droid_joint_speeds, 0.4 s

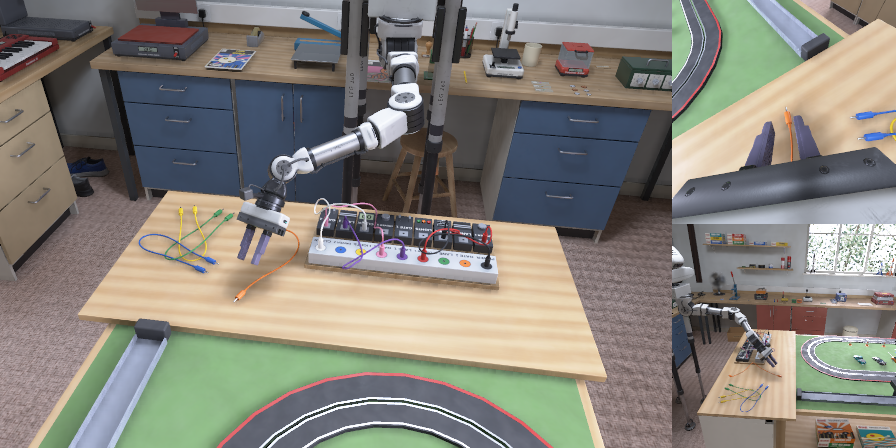R joints -14 84 101 70 129 47 -56, 967 -273 93, 67 -22 -71, -32 -95 -1, 28. Torso joints 671. Base. Camera 1890 70 890, -80 -12 -58, -17 99 2

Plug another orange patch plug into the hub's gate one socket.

[0.12, -0.12, 0.02, -0.23, 0.05, -0.12, 0.03, 0.75, 0.000, 0.000, 0.000, 0.000]
